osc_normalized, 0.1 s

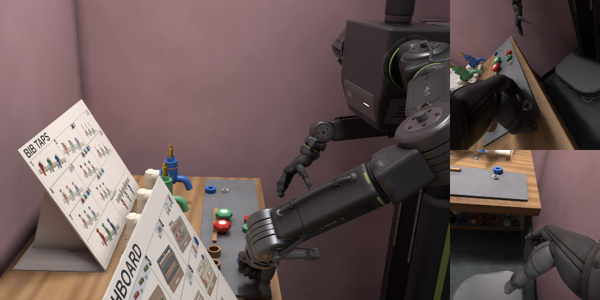R 207 -197 -24, -3 54 -84, 84 -44 -31, 81, tips 13 -10 103, 18 89 104, 3 90 105, -11 90 102, -24 88 86. L 406 325 8, 0 0 -100, 0 100 0, 17, tips 14 -19 90, 14 -60 91, 5 -37 62, -8 -34 56, -18 -33 50. Camera 573 1100 570, -11 -94 -33, -99 10 3

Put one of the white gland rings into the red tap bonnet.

[0.000, 0.000, 0.000, 0.000, 0.000, 0.000, -1.00, 0.000, 0.000, 0.000, 0.000, 0.000, 0.000, 0.000, 0.000, 0.000, 0.000, 0.000, 0.000, 0.000, 0.000, 0.000, -0.004, 0.001, -0.005, 0.000, 0.000, 0.000, 0.58, 0.000, 0.000, 0.000, 0.000, 0.000, 0.000, 0.000, 0.000, 0.000, 0.000, 0.000, 0.000, 0.000, 0.000, 0.000]
